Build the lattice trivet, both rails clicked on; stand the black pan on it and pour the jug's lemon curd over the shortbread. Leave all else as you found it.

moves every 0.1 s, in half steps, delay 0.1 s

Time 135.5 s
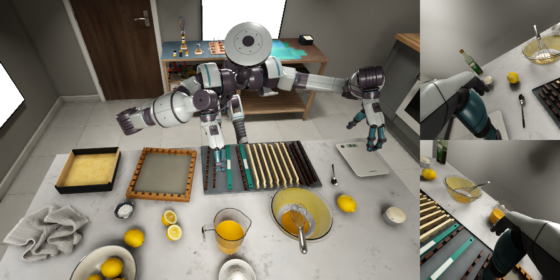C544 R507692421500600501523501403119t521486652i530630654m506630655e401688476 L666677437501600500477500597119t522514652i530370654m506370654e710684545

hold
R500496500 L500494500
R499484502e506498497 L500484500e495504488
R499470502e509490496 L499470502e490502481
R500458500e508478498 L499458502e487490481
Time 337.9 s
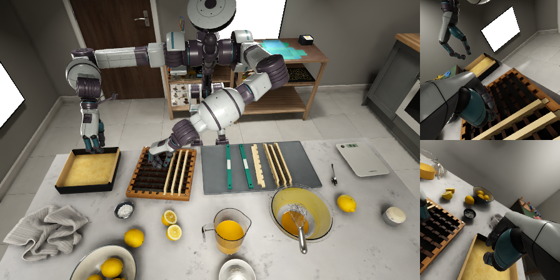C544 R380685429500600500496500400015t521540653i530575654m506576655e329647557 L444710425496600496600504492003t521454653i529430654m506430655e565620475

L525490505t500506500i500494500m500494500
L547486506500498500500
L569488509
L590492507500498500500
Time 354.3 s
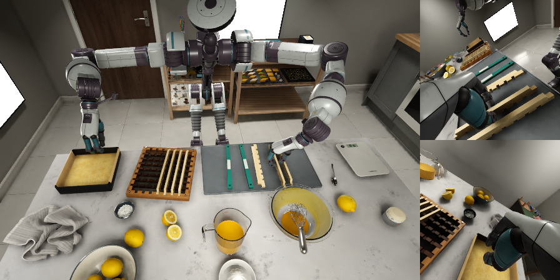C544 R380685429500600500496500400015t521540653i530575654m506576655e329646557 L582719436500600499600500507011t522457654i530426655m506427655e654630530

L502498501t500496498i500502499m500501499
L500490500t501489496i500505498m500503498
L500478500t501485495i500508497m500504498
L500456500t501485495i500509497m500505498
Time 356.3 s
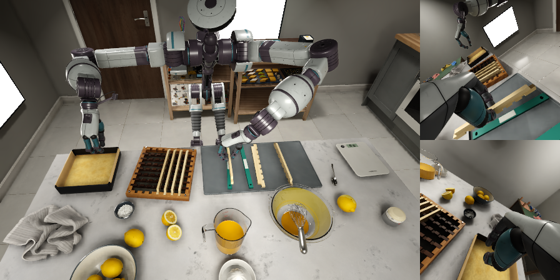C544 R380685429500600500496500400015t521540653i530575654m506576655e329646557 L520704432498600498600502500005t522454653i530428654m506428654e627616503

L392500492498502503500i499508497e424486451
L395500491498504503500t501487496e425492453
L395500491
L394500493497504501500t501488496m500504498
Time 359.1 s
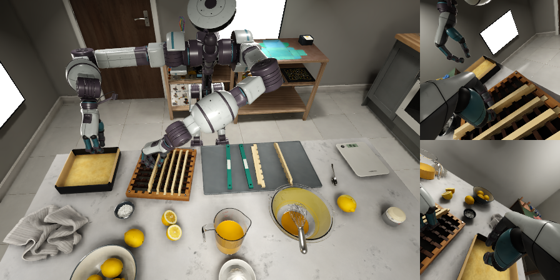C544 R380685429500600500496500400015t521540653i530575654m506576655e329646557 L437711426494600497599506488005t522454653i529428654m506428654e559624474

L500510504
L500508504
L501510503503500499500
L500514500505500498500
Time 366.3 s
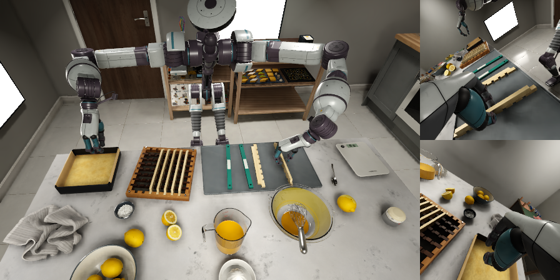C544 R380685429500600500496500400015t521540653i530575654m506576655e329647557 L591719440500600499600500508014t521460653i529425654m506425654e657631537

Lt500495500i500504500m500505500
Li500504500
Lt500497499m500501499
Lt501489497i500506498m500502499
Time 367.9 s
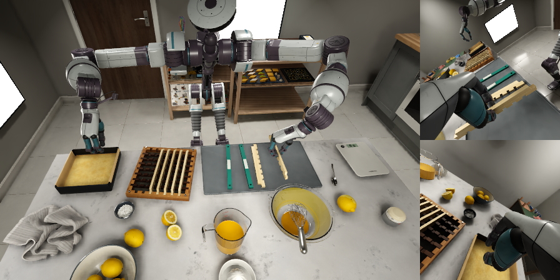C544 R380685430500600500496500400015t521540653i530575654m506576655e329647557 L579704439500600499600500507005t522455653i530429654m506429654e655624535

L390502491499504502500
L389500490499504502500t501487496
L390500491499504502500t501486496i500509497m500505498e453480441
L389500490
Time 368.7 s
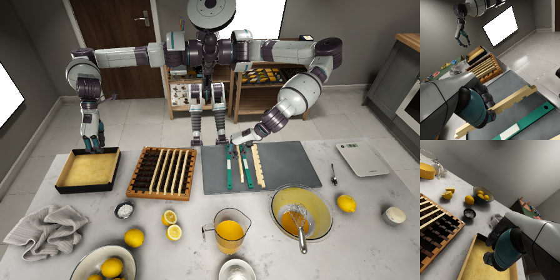C544 R380685429500600501496501400015t521540653i530575654m506576655e329646557 L531704435499600498600501501005t522455653i530430654m506429654e635617510

L389500490498504503500t501488496
L389498490i500507497e427490446
L390500488499504502500e420488446
L390500491497504501500
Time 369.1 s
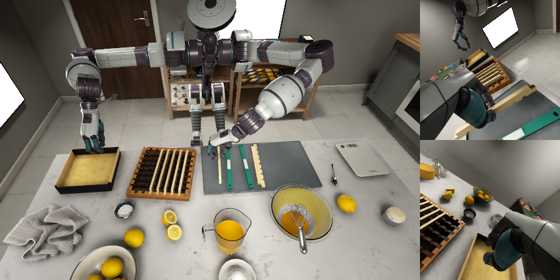C544 R380685429500600500496500400015t521540653i530575654m506576655e329646557 L507704433498600498600502499005t522455653i530429654m506429654e620615498

L390500491
L389498490498502503500t501487496i500509497m501505498
L389500490498504503500t501486496
L390500491i499510497
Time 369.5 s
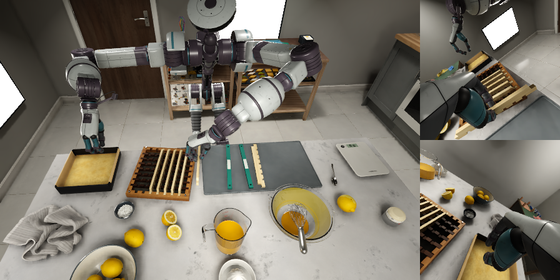C544 R380685429500600500496500400015t521540653i530575654m506576655e329646557 L483704431497600497600503496005t522454653i530429654m506429654e602613488

L390498488499504502500
L389500490499504502500t501487496i499509497
L389502490t501488496i500508497m500505498
L391500489496504503500t501489496
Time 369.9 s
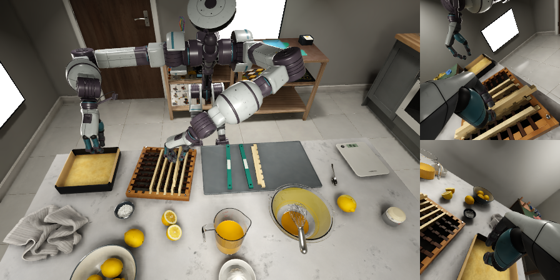C544 R380685429500600501496501400015t521540653i530575654m506576655e329646557 L459705429497600497600503493005t521454653i529429654m506429654e582615480

L391500489i500507497m500504498
L399508492499502502500t501490497i500507498
L413520492499502502500t501489496
L435526493t501487496i500509497m500505498
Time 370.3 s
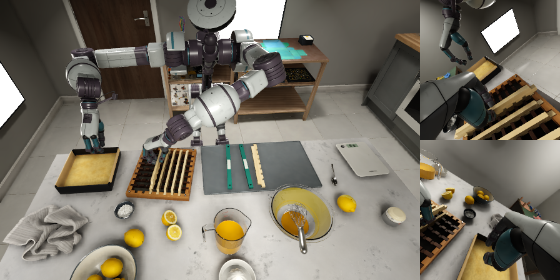C544 R380685429500600500496500400015t521540653i530575654m506576655e329646557 L437706427496600497600504491005t522455653i530429654m506429654e561618475

L459524495497502501500
L479516497e487526495
L493506501499500502500i499508497e500520496
L500502500
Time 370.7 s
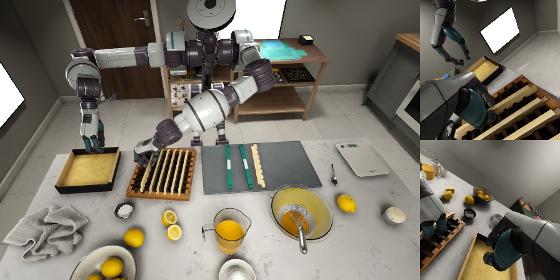C544 R380685429500600500496500400015t521540653i530575654m506576655e329646557 L428710427496600496599504490005t521455653i530430654m506429654e552624473

L501498498499500502500
L500500500
hold
L499498502497498501500
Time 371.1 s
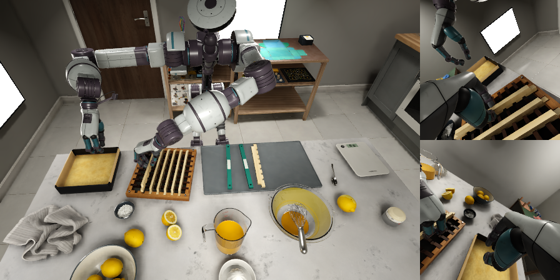C544 R380685429500600500496500400015t521540653i530575654m506576655e329646557 L428710427495600496599505490005t521455653i529430654m506429654e552625473

L499500502
L499502502498498499500
L500508500
L500512500
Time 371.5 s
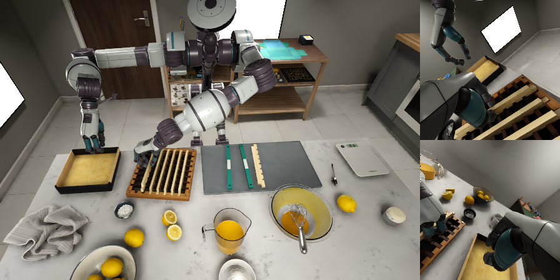C544 R380685429500600500496500400015t521540653i530575654m506576655e329646557 L428710427495600495599505491005t521455653i529430654m506429654e552624473

L499514502
L500510504
L500508504502500501500
Re499500502 L502510501504500500500e505522496
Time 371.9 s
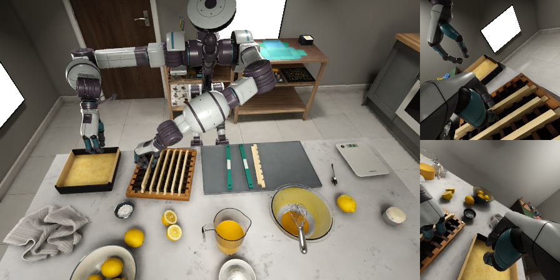C544 R380685429500600500496500400015t521540653i530575654m506576655e329647557 L428713427495600495599505491005t521455653i529430654m506429654e552625473

L501514498504500500500e501530494
L500518496504500500500e503534495
L499514497e502524497
Le501510498
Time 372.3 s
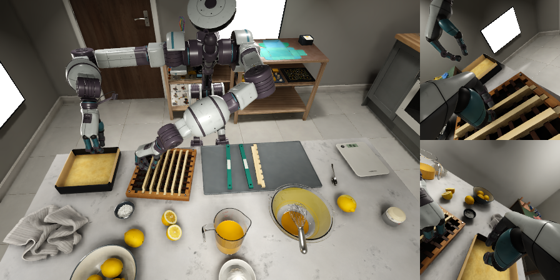C544 R380685429500600500496500400015t521540653i530575654m506576655e329646557 L428716427495600498599505491005t521455653i529430654m506429654e553630472

L500500500
hold
hold
Lt501494498i500504499m500502499
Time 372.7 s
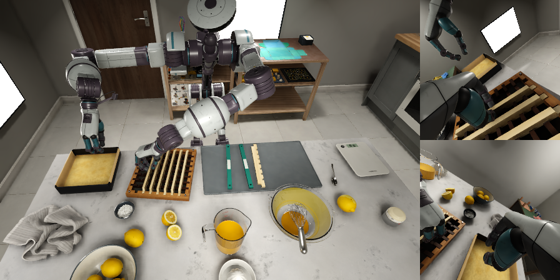C544 R380685429500600500496500400015t521540653i530575654m506576655e329647557 L428717427495600498599505491005t521455653i529430654m506429654e553632472

Lt499500500i500501500m500501500
Lt500501500i500499500m500499500
hold
Lt500500499i500499500m500499500
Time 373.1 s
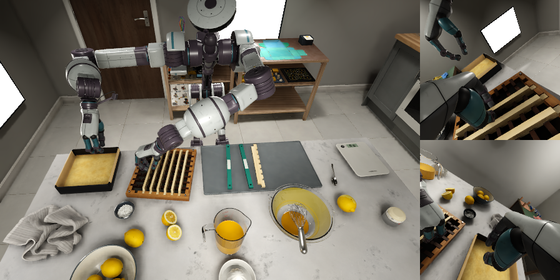C544 R380685429500600500496500400015t521540653i530575654m506576655e329647557 L428717427495600498599505491007t521457653i529429655m506429655e553632472

Lt500501500i500499500m500498500
Lt500502500i500497500m500497500
Lt500503500
Li500499500m500499500
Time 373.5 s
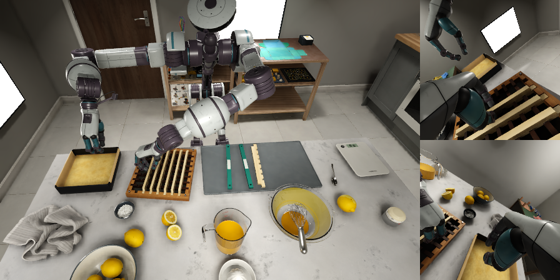C544 R380685429500600500496500400015t521540653i530575654m506576655e329647557 L428717427495600498599505491011t521458653i529426655m506426654e553632472

hold
L500496500
L501488498
L501472498
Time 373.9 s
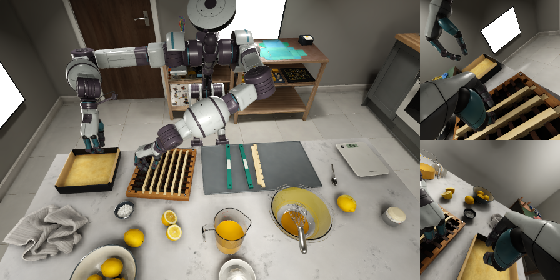C544 R380685429500600500496500400015t521540653i530575654m506576655e329647557 L428716427495600498599505491013t521459652i529426655m506425654e553631472

L500456500
L499452502t500499500i500499500
L499462502m500499500
L500480500t500500501
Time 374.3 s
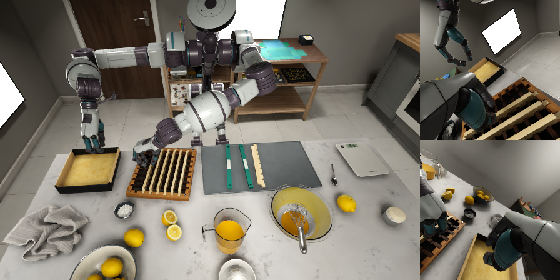C544 R380685429500600500496500400015t521540653i530575654m506576655e329647557 L428708427495600498599505491014t521460653i529426655m506425654e553627473

hold
hold
hold
hold
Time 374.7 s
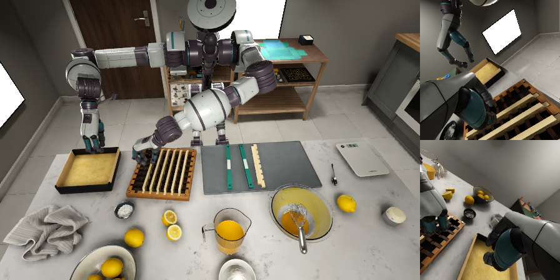C544 R380685429500600500496500400015t521540653i530575654m506576655e329647557 L428706427495600498599505491015t521460654i529425655m506424654e553625473

Lt500502500i500497501m500501500
Lt500513502i499484503m500509493
Lt500531503i496465503m502522471
Lt501540500i494456498m502521451
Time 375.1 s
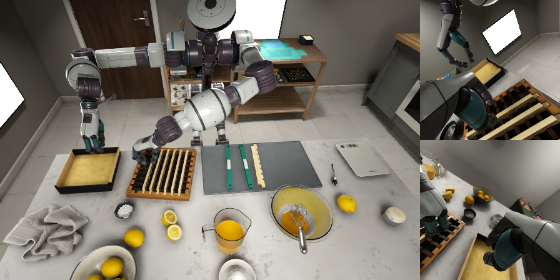C544 R380685429500600500496500400015t521540653i530575654m506576655e329647557 L428706427495600498599505491025t521468655i529414657m506431649e553625473

Lt501537497i493464495m502509452
Lt501525495m501500473
Lm500499491
Lm500499496
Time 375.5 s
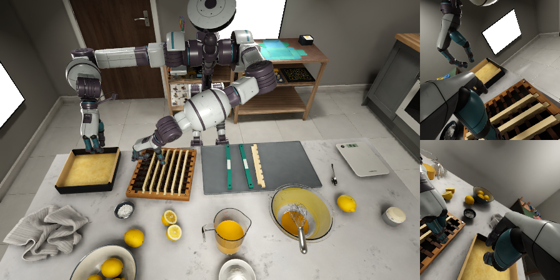C544 R380685429500600500496500400015t521540653i530575654m506576655e329647557 L428706427495600498599505491081t522510653i521372653m508446596e553625473

Li500499500
hold
hold
hold
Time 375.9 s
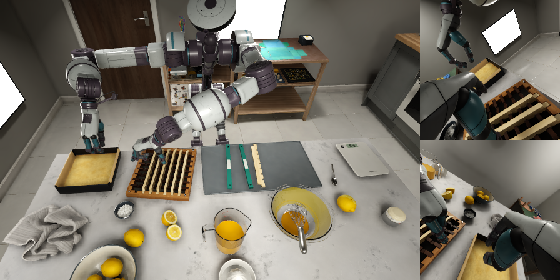C544 R380685429500600500496500400015t521540653i530575654m506576655e329647557 L428706427495600498599505491085t522513652i521370653m508445593e553625473

L511500501t499492502i500502501
L524500502t499488502i500505502
L546500503501498503500t500486501i500508502
L565500507t500488500i500510501
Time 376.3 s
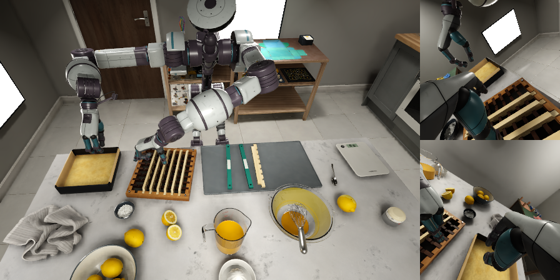C544 R380685429500600500496500400015t521540653i530575654m506576655e329647557 L431706427495600498599505491074t521504653i521374654m508445593e556625473

L588500506501498503500t500490500i500509500
L601500508502498505500t500490500i500507499
L609502511502498505500t500491496i500508499
L610504512503498504500t501490490i500509500
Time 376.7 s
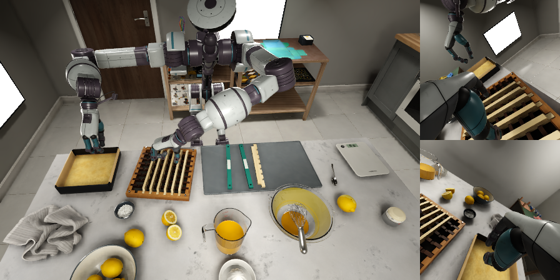C544 R380685429500600500496500400015t521540653i530575654m506576655e329647557 L450706429491600498599509493053t521490653i521387655m508445593e574624476

L610502509503498504500t502490484i500510496
L610502509503498504500t502493487i501510490
L610502509502498505500t501494490i502509485
L610502509t501493495i503508485
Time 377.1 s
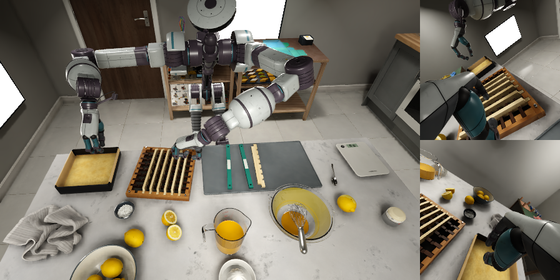C544 R380685429500600500496500400015t521540653i530575654m506576655e329647557 L474707431488599498599512495034t524478637i522402647m508445593e597625482

L610502509501498503500i502509491
L610502509503498504500t500496498i499501502m500500499
L610502509503498504500t501492498i500504504m500500497
L610502509503498504500t500504500i501501498m501500500
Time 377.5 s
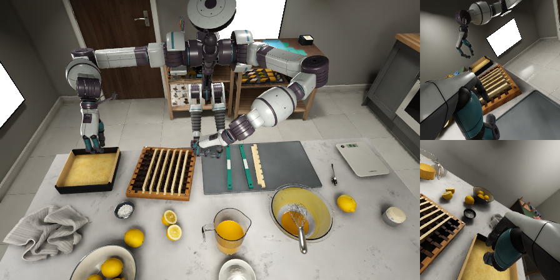C544 R380685429500600500496500400015t521540653i530575654m506576655e329647557 L498707432485599498599515497023t524471633i524409639m508445593e617629492

L610502509502498505500t500502501i501500495m500500501
L609502511i500498497
L609502511501498503500i500502499
L608502508503498504500t500495499i501509498m500500498
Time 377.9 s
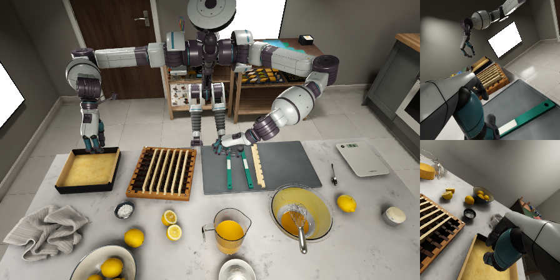C544 R380685429500600500496500400015t521540653i530575654m506576655e329647557 L521707435481598498598519498024t524472633i525410635m508445593e635635505

L606506507502498505500t500499500i500501500m500501500
L602512507t500501500i500499500m500500501
L586528507501498503500t500502500m500500501
L566542505i500499500
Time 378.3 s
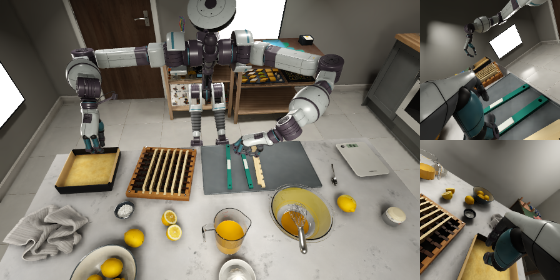C544 R380685429500600500496500400015t521540653i530575654m506576655e329647557 L543709436478598498598522500021t524471633i525413635m508446593e647640519

L540554502
L521554500e503518504
L507544499500500500500e500512500
L502526501
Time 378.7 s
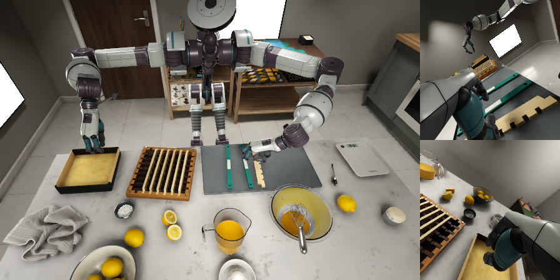C544 R380685429500600500496500400015t521540653i530575654m506576655e329646557 L551720437477597498597523500022t524471633i525412635m508446593e651646523

L499514502
L500502500
L500500500
hold
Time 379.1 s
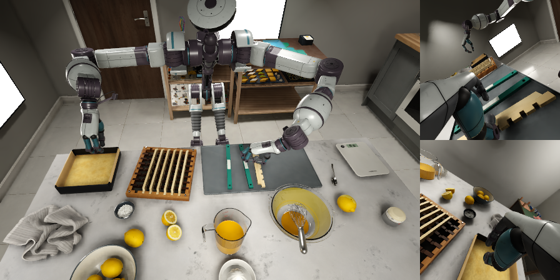C544 R380685429500600500496500400015t521540653i530575654m506576655e329646557 L551723437477597498597523500022t524471633i525412635m508446593e651647523

hold
L499506502502500501500
L500512504
L501514503502500501500
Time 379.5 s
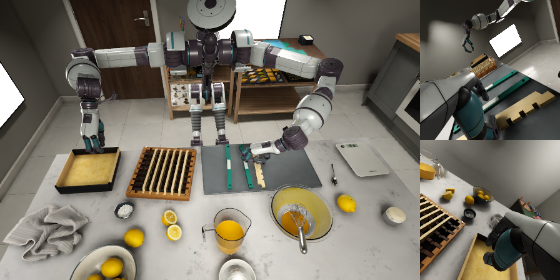C544 R380685429500600500496500400015t521540653i530575654m506576655e329646557 L551723437477597499597523500022t524471633i525412635m508446593e651647523

L502510501
L506506501
L512504500
L516504500
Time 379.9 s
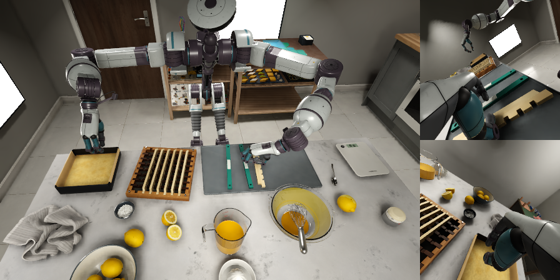C544 R380685430500600500496500400015t521540653i530575654m506576655e329646557 L552725438477597499597523500020t524470632i525412635m508446593e651648523

L518504501t500502501
L512498500
L506494501t500503502
L507490508500498496500
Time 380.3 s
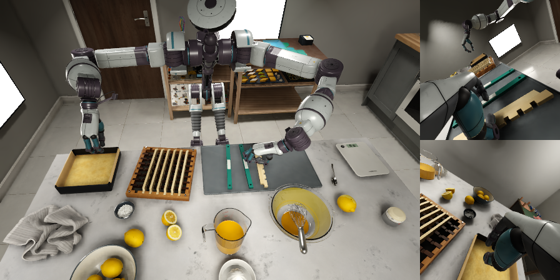C544 R380685430500600500496500400015t521540653i530575654m506576655e329646557 L555724438477597499597523500022t524471633i525412635m508446593e652648524

L512490520500496488500t499500500
L518492533499494481500t500499499
L521498540502492476500
L521502540502492476500
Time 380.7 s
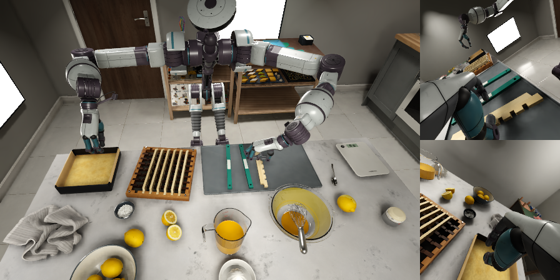C544 R380685429500600500496500400015t521540653i530575654m506576655e329646557 L558723443487599498599513504022t524471633i525412635m508446593e654644528

L520506534501494478500
L513508521501496487500
L505508507
L502504501501500498500
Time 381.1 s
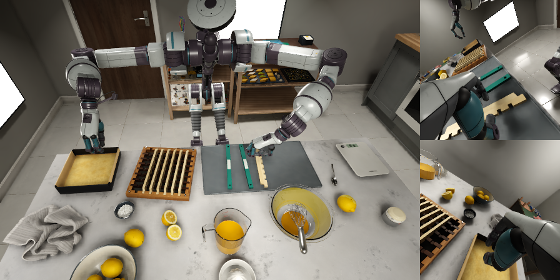C544 R380685430500600500496500400015t521540653i530575654m506576655e329646557 L562724449499600498600501508022t524471633i525412635m508446593e656638532

hold
hold
hold
L499506502
